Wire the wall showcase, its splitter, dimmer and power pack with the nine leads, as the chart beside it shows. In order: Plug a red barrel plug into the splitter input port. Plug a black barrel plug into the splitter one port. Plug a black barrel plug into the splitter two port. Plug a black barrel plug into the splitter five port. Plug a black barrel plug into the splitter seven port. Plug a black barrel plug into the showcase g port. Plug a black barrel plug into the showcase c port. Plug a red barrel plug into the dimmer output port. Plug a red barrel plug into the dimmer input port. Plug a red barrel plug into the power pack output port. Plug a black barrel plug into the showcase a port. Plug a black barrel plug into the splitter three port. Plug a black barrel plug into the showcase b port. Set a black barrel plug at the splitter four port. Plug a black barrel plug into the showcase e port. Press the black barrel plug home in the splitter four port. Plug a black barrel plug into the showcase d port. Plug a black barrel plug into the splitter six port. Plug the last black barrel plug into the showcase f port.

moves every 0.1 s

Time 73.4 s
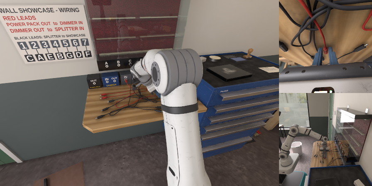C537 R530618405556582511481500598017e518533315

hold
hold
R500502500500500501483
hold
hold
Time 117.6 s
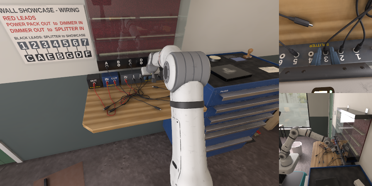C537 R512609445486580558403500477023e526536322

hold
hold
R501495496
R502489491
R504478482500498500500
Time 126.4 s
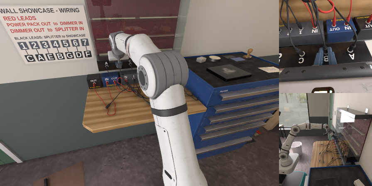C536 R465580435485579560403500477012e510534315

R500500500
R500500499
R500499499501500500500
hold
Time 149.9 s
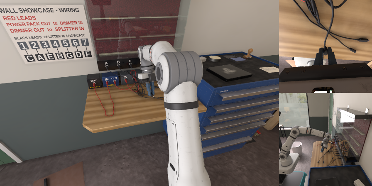C537 R515605392518593468587501550012e521535320

R505470505498459498500
R506474506498458498500
R508477506498458498500
R509481508499458498500
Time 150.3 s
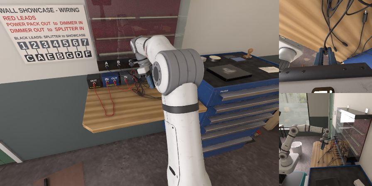C537 R518594394535592482545501589012e519532315

R513485510500457498500
R515490512500457498500
R516494515500457498500
R514496519500458498500
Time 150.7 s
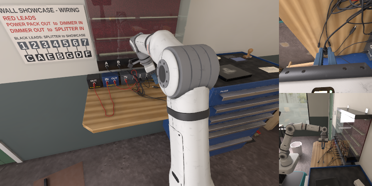C537 R523589398542591502494500600012e521527306

R511496523501458498500
R507494526501457498500
R503493528502457498500
R500492530502457499500
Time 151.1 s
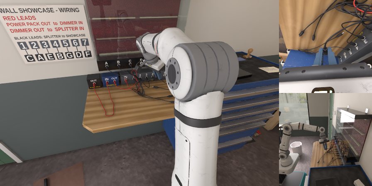C537 R527587409535589530433501574012e524525301

R498492531502457499500
R497491531502457500500
R496491531503458500500
R496492531503458501500
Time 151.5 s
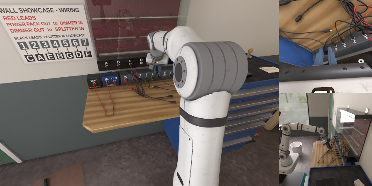C537 R526584420515588546405501530012e527525301

R494493534503461501500
R493494536502467501500
R492498535501479500500
R493501530501490500500
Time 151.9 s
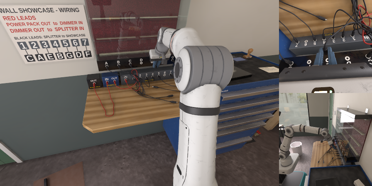C537 R523581436489586550402500479012e530530313

R495501519
R498500509
hold
R500500500
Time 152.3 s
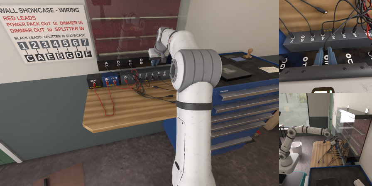C537 R522581441488586550403500476012e530533318

hold
hold
R498499504
R497499508
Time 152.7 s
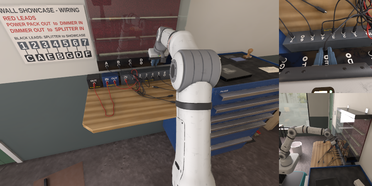C537 R522581442488586550403500477012e530534319

R497499510
R498499510
R498499509
R497500510
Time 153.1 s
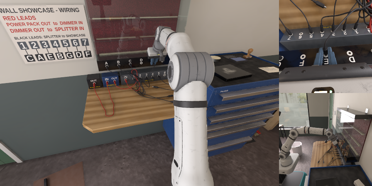C537 R521581446488586550403500477012e529536323

R497499510
R497500511
R497500510
R497500508
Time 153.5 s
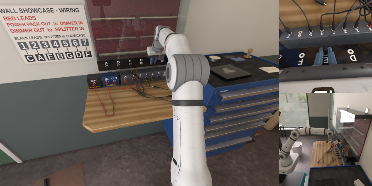C536 R520581448488586549403500477012e529539327

R498500506
hold
hold
R499500503
R500500499
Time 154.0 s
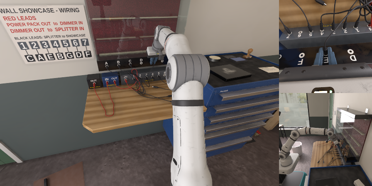C536 R520581448488586549403500477012e529539327

hold
hold
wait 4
R500500499500500500511
hold
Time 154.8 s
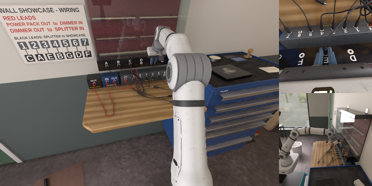C537 R520581448488585551403500477012e529538325

hold
hold
hold
hold
R501495495
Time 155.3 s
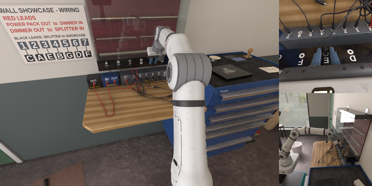C537 R520581447488586550403500477023e529538325

R503490489500500501500
R507485480501500504500
R511487474502500508500
R516497471504501516500
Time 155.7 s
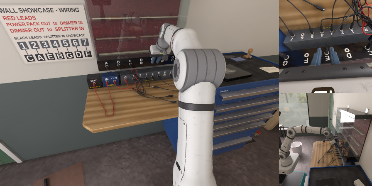C537 R523576439482583552403493477023e531533317

R520512473505501524500
R524529481506503529500
R525539490507504529500
R520544502506505525500
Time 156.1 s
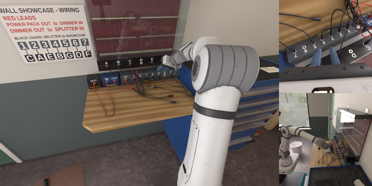C537 R533589432455566561411459478023e539528308

R512543511505505519500
R496537519503503511500
R485528521502501505500
R478519521501500502500
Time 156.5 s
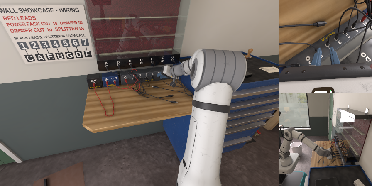C537 R532602439449557565417448479023e542533317

R481514517
R487508510
R494503505
hold
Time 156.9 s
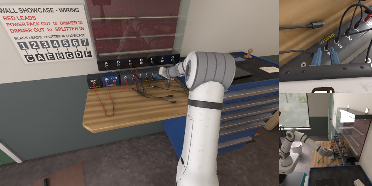C537 R526606444448556565417448479023e541536322

hold
hold
R498502502
R495504506
R493507509
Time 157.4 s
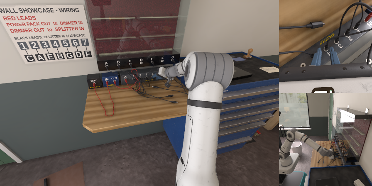C537 R526606445448556565417448479023e541537323

R492507509
R495505506
R497501503
hold
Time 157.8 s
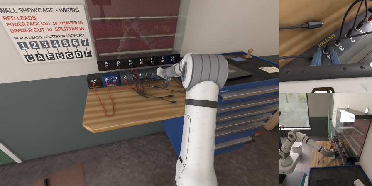C537 R523608448448556565417448479023e540538325

R500500500
hold
hold
R500500500
R500500500500500500477
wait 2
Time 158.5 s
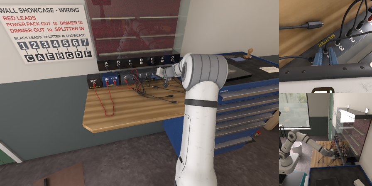C537 R523609448448556565417448479013e540538325

hold
hold
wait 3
R500500500502501501500
R499501501504502501500
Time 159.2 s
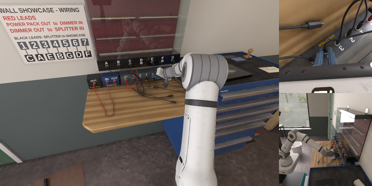C537 R523609448448556565417447479012e540538325

R499501504
R498500507
R498500508
R498500508
